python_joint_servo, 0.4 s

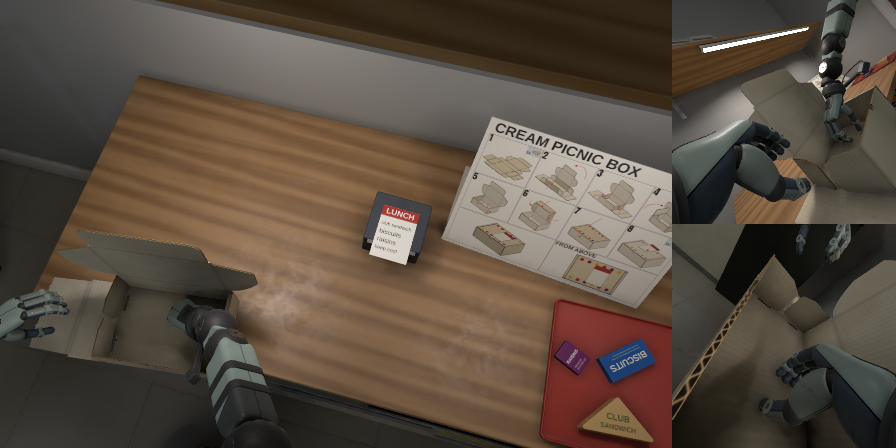R joints 110 8 35 85 0 -18 -72, 515 21 874, -2 1 -100, 25 97 0, 32, tips 14 15 104, 17 59 105, 4 60 104, -10 63 102. L joints 147 60 -19 126 -43 -4 -85, 442 230 983, 37 -51 -78, -69 41 -60, 45, tips 13 -11 105, 18 -68 105, 3 -68 105, -11 -69 102. Torso joints 736. Base. Camera 406 -318 1952, 35 11 -93, 30 -95 0
right.servo_j([1.919, 0.136, 0.614, 1.485, -0.004, -0.314, -1.264])
right.gripper.move(0.032)
right.move_thumb(0.014, 0.015, 0.104)
right.move_index(0.017, 0.059, 0.105)
right.move_middle(0.004, 0.060, 0.104)
right.move_ring(-0.010, 0.063, 0.102)
left.servo_j([2.571, 1.051, -0.330, 2.203, -0.752, -0.072, -1.488])
left.gripper.move(0.045)
left.move_thumb(0.013, -0.011, 0.105)
left.move_index(0.018, -0.068, 0.105)
left.move_middle(0.003, -0.068, 0.105)
left.move_ring(-0.011, -0.069, 0.102)
torso.move(0.736)
base.move(0.000, 0.000, 0.000)

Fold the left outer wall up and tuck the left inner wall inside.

right.servo_j([1.893, 0.143, 0.605, 1.482, -0.016, -0.306, -1.279])
right.gripper.move(0.028)
right.move_thumb(0.013, 0.020, 0.104)
right.move_index(0.017, 0.060, 0.105)
right.move_middle(0.004, 0.061, 0.105)
left.servo_j([2.314, 1.029, 0.040, 2.119, -0.784, 0.244, -1.551])
left.move_thumb(0.012, -0.011, 0.104)
left.move_index(0.018, -0.067, 0.105)
left.move_ring(-0.011, -0.068, 0.102)
torso.move(0.735)
